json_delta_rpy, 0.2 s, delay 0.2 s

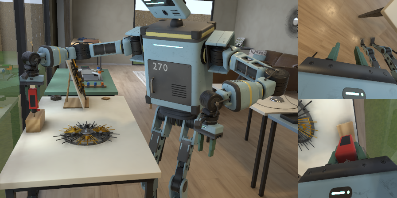R 524 -567 175, 1 0 -100, 70 -71 1, 42. L 418 363 112, 0 1 -100, -36 -93 -1, 45. Base. Camera 1413 693 598, -82 -50 -27, -53 84 5

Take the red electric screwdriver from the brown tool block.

{"right": {"position": {"x": -0.2, "y": 0.0, "z": 6.4}, "grip": 0.29}}
